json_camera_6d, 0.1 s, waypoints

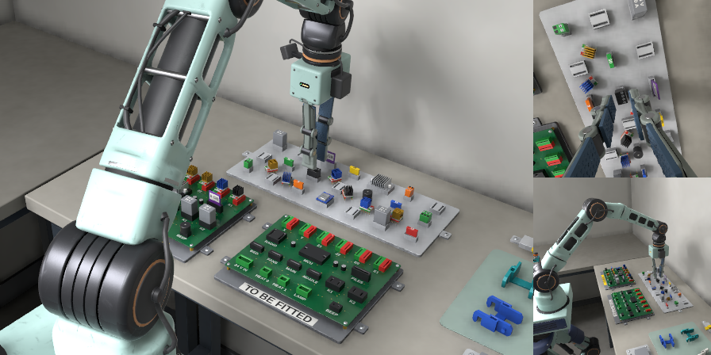R 86 -43 1322, -2 83 56, 59 -44 68, 23. Base. Camera 749, 3 -83 -55
{"arm": {"position": [0.086, -0.043, 1.322], "rotation": [-0.809, -0.341, 0.479, 0.588, -0.439, 0.680], "gripper": 0.023}, "base": [0.000, 0.000, 0.000]}

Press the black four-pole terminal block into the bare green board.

{"arm": {"position": [0.086, -0.039, 1.323], "rotation": [-0.809, -0.341, 0.479, 0.588, -0.444, 0.676], "gripper": 0.023}, "base": [0.000, 0.000, 0.000]}
